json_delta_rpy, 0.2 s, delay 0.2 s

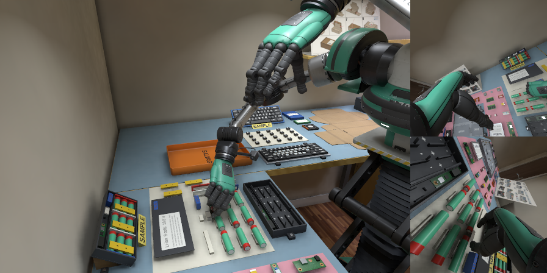R 562 -188 33, 49 -10 -87, 23 97 2, 22, tips 15 21 125, 15 73 126, 6 43 74, -10 40 66, -21 39 59. L 519 -9 408, 0 0 -100, -100 0 0, 96, tips 15 12 123, 21 -106 124, 4 -106 125, -13 -107 122, -28 -104 102. Base. Camera 833 347 531, -39 -82 -41, -90 44 -3

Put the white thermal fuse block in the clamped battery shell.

{"right": {"position": {"x": 5.7, "y": -1.2, "z": -9.7}}}
